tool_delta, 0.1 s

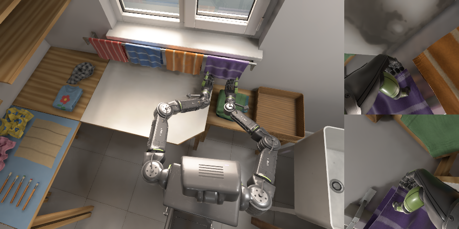R 356 970 648, 21 -50 84, 13 87 48, 49, tips 15 15 124, 21 78 125, 4 79 126, -12 79 122, -27 80 109. L 174 964 701, 23 -50 84, -13 -87 -48, 48, tips 15 -15 124, 21 -78 125, 4 -79 125, -12 -79 122, -27 -80 109. Base. Camera 1887, -6 92 39, 100 7 0

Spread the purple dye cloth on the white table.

R500500500500500500491t500504500i500495500m500494500r500495500l500495500 L500500500500500500493t500497500i500505500m500503500r500505500l500505500 B500500500
